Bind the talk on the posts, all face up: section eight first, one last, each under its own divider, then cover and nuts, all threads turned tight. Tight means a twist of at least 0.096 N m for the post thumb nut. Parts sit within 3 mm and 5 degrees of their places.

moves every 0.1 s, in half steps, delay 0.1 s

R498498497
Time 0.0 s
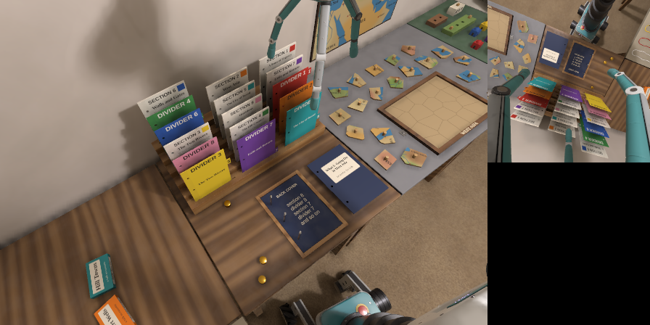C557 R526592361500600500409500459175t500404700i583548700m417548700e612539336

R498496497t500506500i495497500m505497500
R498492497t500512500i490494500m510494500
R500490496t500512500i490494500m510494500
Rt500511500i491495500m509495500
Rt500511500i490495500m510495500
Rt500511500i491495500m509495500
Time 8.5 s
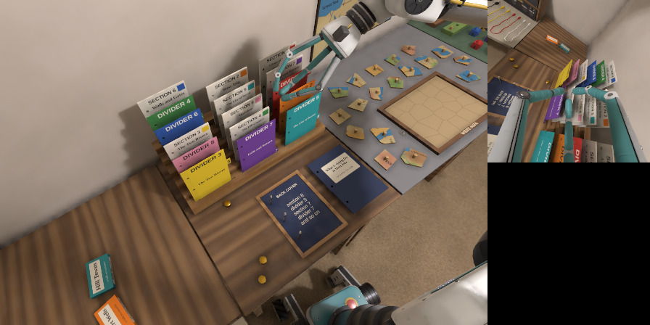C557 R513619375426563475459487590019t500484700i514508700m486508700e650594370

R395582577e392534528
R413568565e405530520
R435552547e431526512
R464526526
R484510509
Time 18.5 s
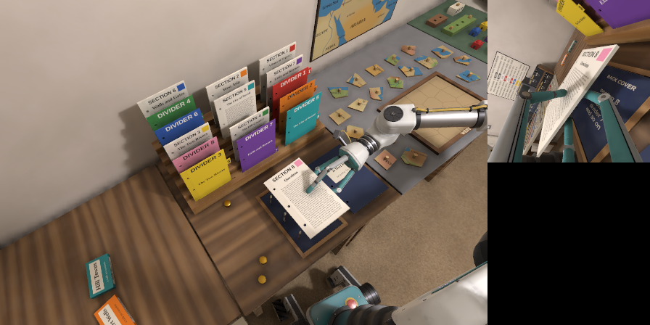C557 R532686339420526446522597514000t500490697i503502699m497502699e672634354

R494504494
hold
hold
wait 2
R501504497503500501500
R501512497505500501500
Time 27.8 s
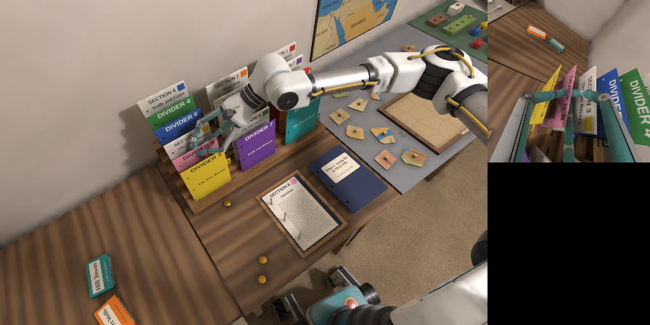C557 R455655361426563476459487590002t500491700i505503701m495503701e600612374

R501494497i476485486
R501476497t500521491
R501452497e501472502
R498412497e498452501
R498378497e493436500
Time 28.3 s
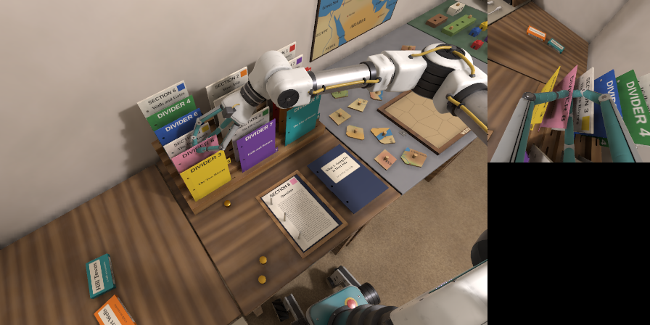C557 R455652361426563476459487590000t500494699i504504699m496504700e600611375

R498354497e494428497
R500344496e487424494
R500342496e485422490
R499342494e483422487
R500342496e477424484
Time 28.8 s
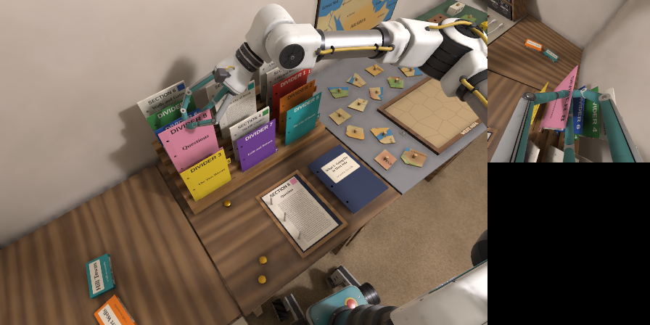C557 R455627361426563476460487591000t500494699i504504699m496504700e598595374

R507352496e486428483
R538390494
R577442493
R612502493
R630542494
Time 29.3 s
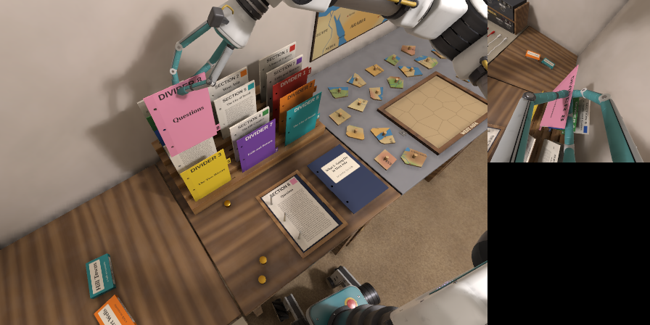C557 R460598361426563476459487590000t500494699i504504699m496504700e600582372

R638568491e647548514
R640574490500498500500
R639578489
R637578490
R636578488
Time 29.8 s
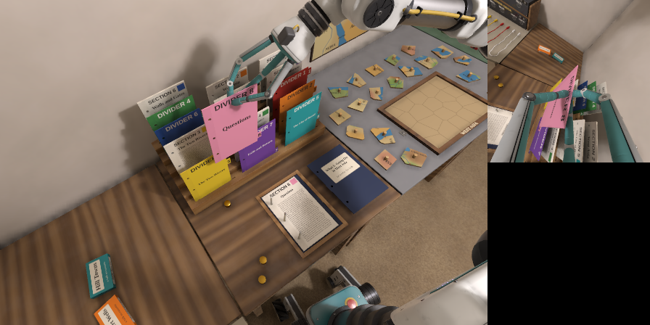C557 R488610360426562476460486591000t500494699i504504699m496504700e630591374

R635578489e642548462
R627586489
R614596489
R583614491498500497500
R549626492
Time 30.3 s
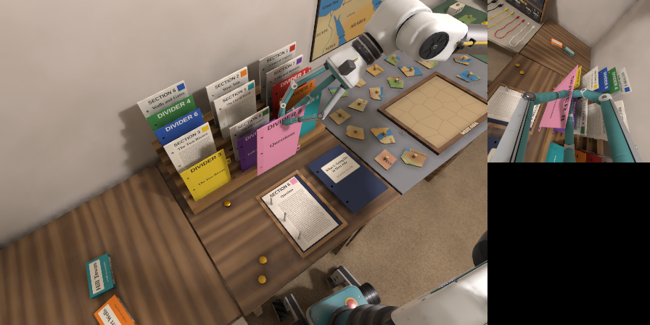C557 R514625359426562476460486590000t500494699i504504699m496504700e658602367

R519630493495500496500
R506622494495498496500e515544489
R501596497
R501570497
R498548497
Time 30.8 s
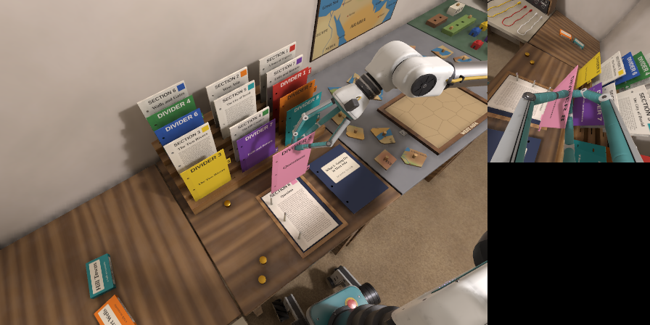C557 R523651358427563474459490591000t500494699i504504699m496504700e666612363

R498536497t500515494i482489491m520487490
R498522497t500505498i494496497m507496497
Rt500499500i501500500m499500500
Rt500499500i501500500m499501500
Rt500499500i501500500m498501500
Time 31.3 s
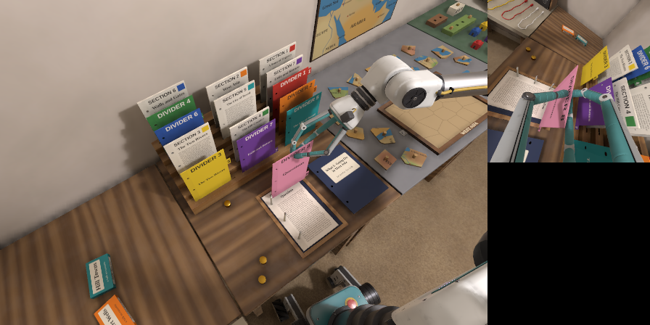C557 R523660358427563474459490590001t500493699i505504700m496504700e666616362

Rt500498500i501501500
Ri502501500m498501500
hold
R501500497m497501500
R501508497497500506500i501500500m498500499
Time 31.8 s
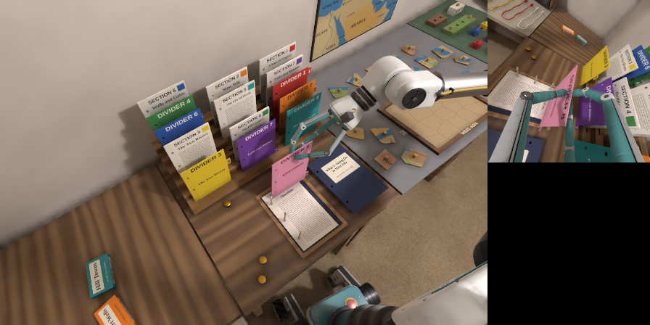C557 R523661358427563474459490591007t500490699i508506700m493506701e666616362

R504520500492498514500m499499499
R508542502484496528500
R512564505476496542500i501499500
R513580506471496549500
R514586508469496555500
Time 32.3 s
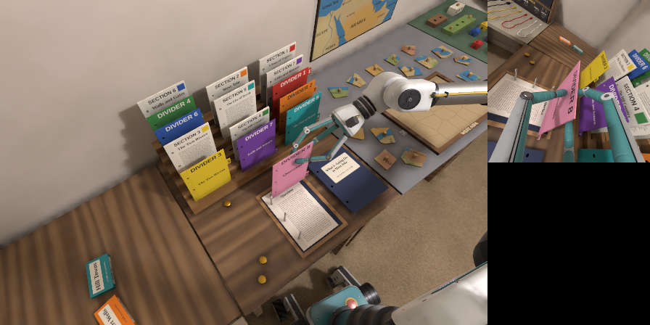C557 R524667358419547466458493590008t500490699i509505700m491505700e670622359

R512586509469494558500
R510582506470494557500
R507564505476496546500
R505544501482498533500t500502500i497498500m502498500e474598459
R502522499490500519500t500504500i495497500m504497500
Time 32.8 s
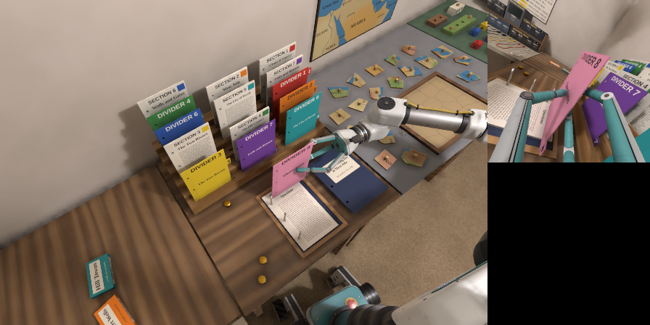C557 R526682359410507457457496590008t500490699i509505700m491505700e668647350

Rt500504500i495497500m504497500
R500502496t500501500i498499499m501499500
Rt500508496i489493494m509494495
Rt500516493i480488490m518489491
Rt500520491i475485486m524486487
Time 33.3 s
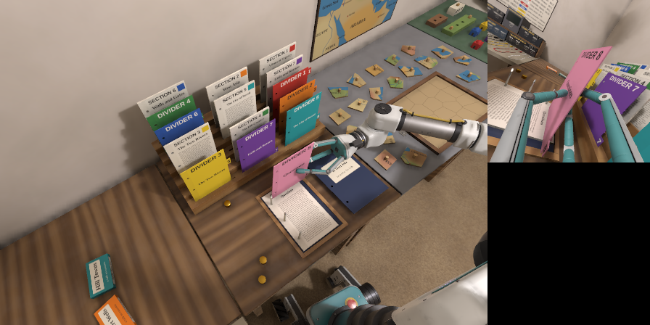C557 R526683359410500457457496590000t500492699i505503699m495503699e667655346

hold
R499498498
R501490497495500496500
R503482494488500491500e511494496
R507482484472502479500e521494488
R511490475455504466500e529488486
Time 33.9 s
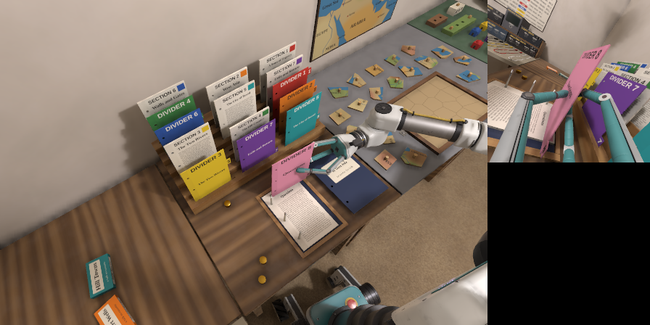C557 R526682359410501457457500590000t500494698i504503699m496503698e667654346

R515498470443506457500
R515500470435506452500
R517502469434506450500
R517500469434506450500
R517498469434506450500
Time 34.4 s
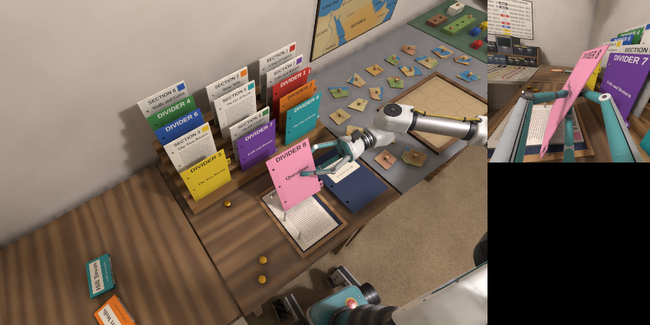C557 R529682354410511458467545583000t500494698i504503699m496503698e673648346

R517496469434506450500
R515494470431506450500e508450518
R515494470431506450500e505450520
R515494470431506450500e501458518
R512496470434506450500
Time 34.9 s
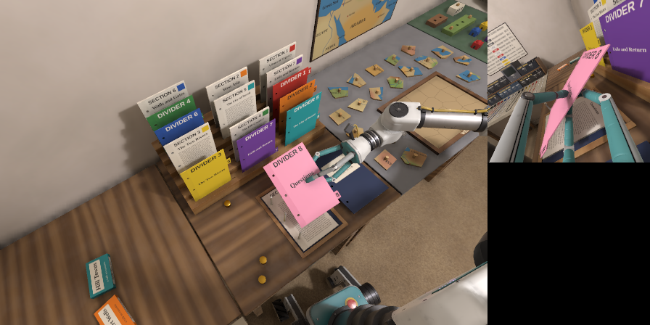C557 R533683348413521454491583555000t500494698i504503699m496503698e676638349

R497498463443504457500
R480502458455504466500
R472512463472502479500
R473520474
R485518486
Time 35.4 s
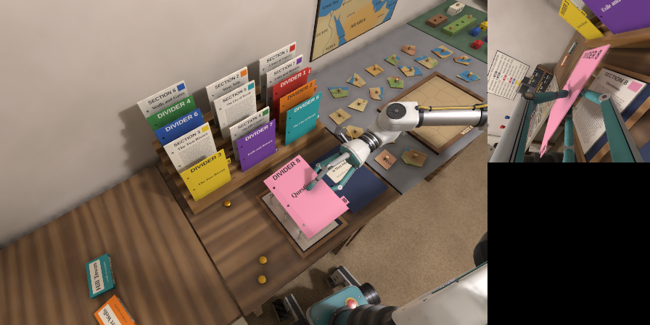C557 R532684340419526447522596515000t500494698i504503699m496503698e673634353

hold
hold
R498498497
hold
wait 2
R501504497
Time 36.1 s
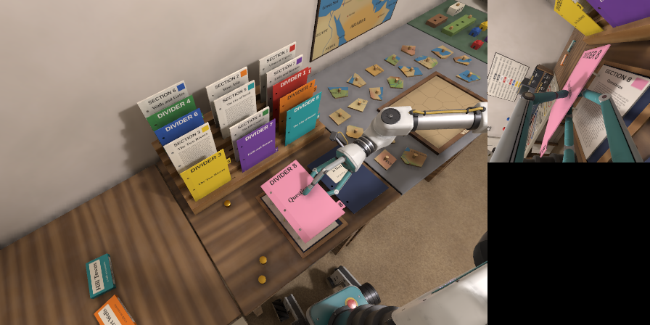C557 R530686339420526447523596513000t500494698i504503699m496503698e671635354

R502510499501498497500
R503516501
R503518501
R500516500502498499500
R498514497
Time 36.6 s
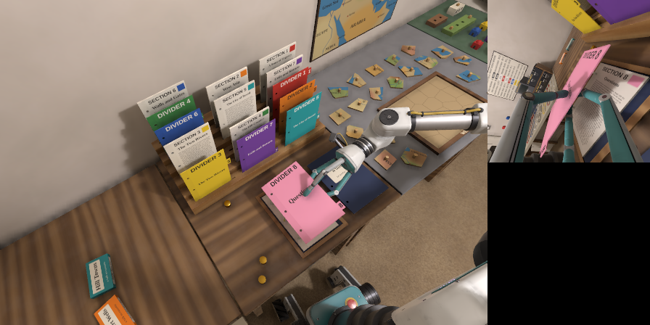C557 R531689339420527446524596514000t500494698i504503699m496503698e671636354

R495512496
R497514495
R498516497
R499516498
R499512498
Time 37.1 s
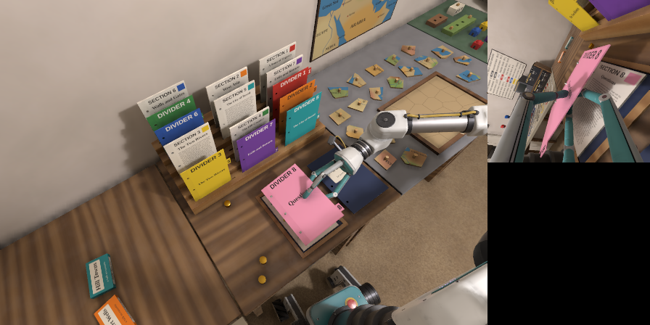C557 R531692339421528446524596514000t500494698i504503699m496503698e670638354

hold
hold
hold
R498506497501500497500
R498516497504500495500
R497528495507500492500
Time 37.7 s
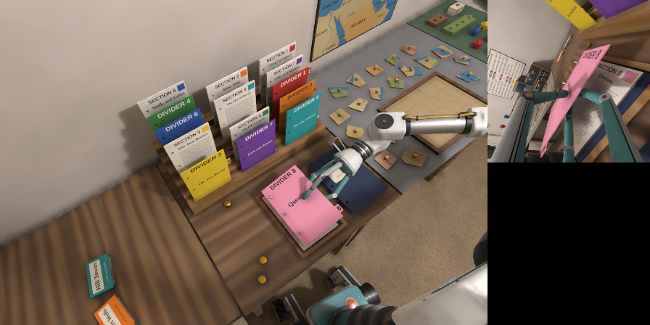C557 R531695339421528446524596515000t500494698i504503699m496503698e669639354

R495536496509500488500e490492510
R495536496509502488500
R496530498507502489500t500514495i482489491m518489491
R498518497t500505498i494496497m506496497
Rt500499500i501500500m499500500
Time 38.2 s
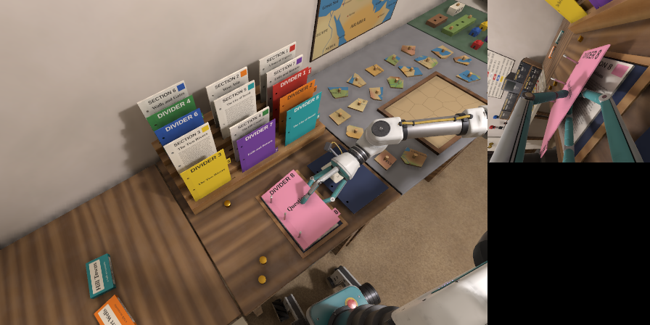C557 R530702339423537448531593519000t500493698i504503699m496503699e667638355

R499502498t500499500i501500500m499500500
Rt500499500i501501500m499501500
Rt500498500i502501500m498501500
Rt500496500i505503500m495502500
Rt500495500i506503500m494502500
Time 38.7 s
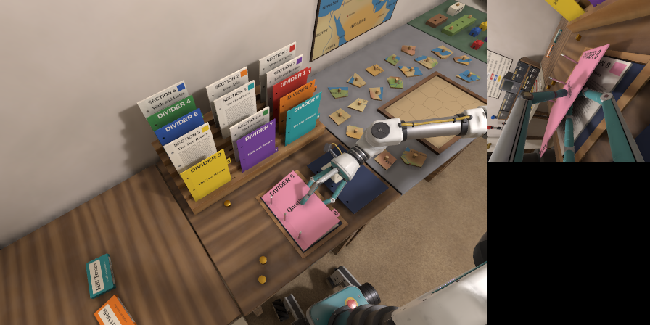C557 R530703339423538448532593520006t500490699i507505699m493505699e667638356

Rt500497500i504502500
Ri502500500
Rt500500501
Rm499500501
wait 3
R509500504504500495500t500498500i502501500m499500500
R522500510507500489500
